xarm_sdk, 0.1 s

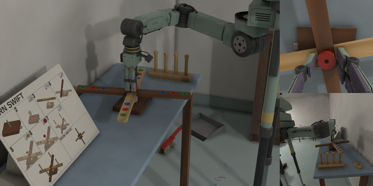R 650 198 97, 0 0 -100, -5 100 0, 42. Base. Camera -57 1765 898, 36 -82 -44, -92 -39 -1
arm.set_servo_cartesian([650.3, 197.7, 96.6, 179.9, -0.2, -177.0])
arm.set_gripper_position(295)
base.move(0.0, 0.0, 0.0)

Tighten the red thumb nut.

arm.set_servo_cartesian([650.5, 197.4, 96.2, 179.9, -0.2, -150.3])
base.move(-0.1, -0.2, 0.0)
